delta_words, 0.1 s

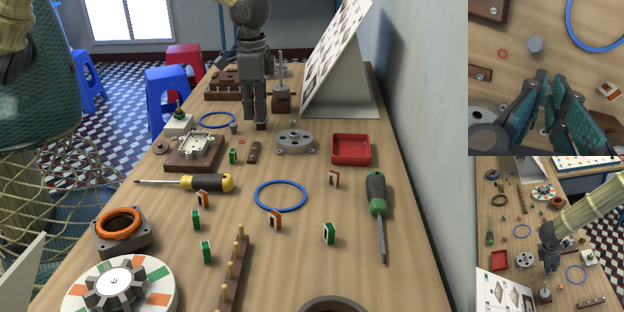R 20 377 840, 0 100 1, 20 0 98, 10. Camera 423, -4 51 86, 100 8 0

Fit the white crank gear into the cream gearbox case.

R left 2 up 28 near 2 cw 2 close 10
